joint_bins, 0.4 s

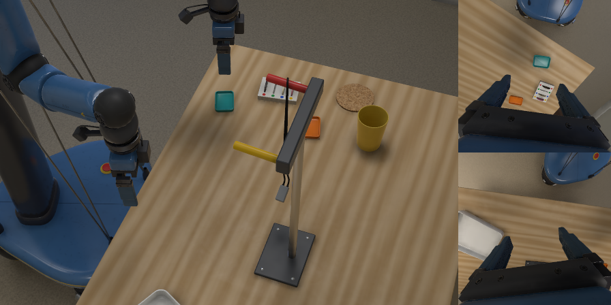R joints 39 0 115 1 -114 -39, 348 -430 204, 2 0 -100, 1 100 0, 94. L joints -31 26 78 0 -105 31, 520 -47 201, 0 0 -100, 0 100 0, 94. Torso joints 806. Base. Camera 626 -1300 1382, -6 63 -78, 100 5 -3

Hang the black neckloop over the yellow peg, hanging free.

126 119 155 150 150 146 225 128 129 125 128 129 128 255 128 128 128 128
